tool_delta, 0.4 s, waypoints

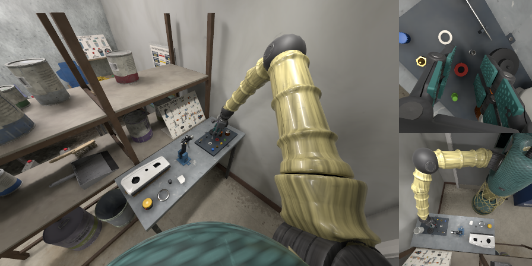R 132 705 793, -25 96 13, 12 -10 99, 39. Base. Head -19 42. Camera 801, 0 67 74, 100 0 0

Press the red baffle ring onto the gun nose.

R475508535516473463500 B500500500
